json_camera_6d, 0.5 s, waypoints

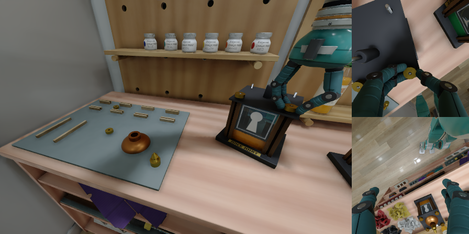R 345 50 -212, 0 85 53, -71 -38 60, 126, tips 0 -75 146, 12 74 147, -12 74 147. L 272 -28 302, 0 85 53, 46 47 -76, 17, tips 0 18 145, 12 -15 146, -12 -16 146. Base. Head 45 32. Camera 317, 0 -85 -53
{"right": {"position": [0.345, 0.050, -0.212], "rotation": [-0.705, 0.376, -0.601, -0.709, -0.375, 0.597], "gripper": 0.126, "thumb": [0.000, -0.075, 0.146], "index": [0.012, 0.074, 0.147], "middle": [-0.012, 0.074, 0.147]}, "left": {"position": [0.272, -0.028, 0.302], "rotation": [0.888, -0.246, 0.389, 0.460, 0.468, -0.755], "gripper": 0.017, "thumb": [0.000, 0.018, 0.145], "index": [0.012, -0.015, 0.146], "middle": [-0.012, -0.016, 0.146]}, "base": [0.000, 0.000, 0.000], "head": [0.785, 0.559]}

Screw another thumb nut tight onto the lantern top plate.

{"right": {"position": [0.345, 0.050, -0.212], "rotation": [-0.705, 0.376, -0.601, -0.709, -0.375, 0.597], "gripper": 0.126, "thumb": [0.000, -0.075, 0.146], "index": [0.012, 0.074, 0.147], "middle": [-0.012, 0.074, 0.147]}, "left": {"position": [0.271, -0.029, 0.301], "rotation": [0.809, 0.303, -0.504, -0.588, 0.429, -0.686], "gripper": 0.002, "thumb": [0.000, 0.003, 0.139], "index": [0.012, -0.006, 0.142], "middle": [-0.012, -0.005, 0.142]}, "base": [0.000, 0.000, 0.000], "head": [0.783, 0.559]}
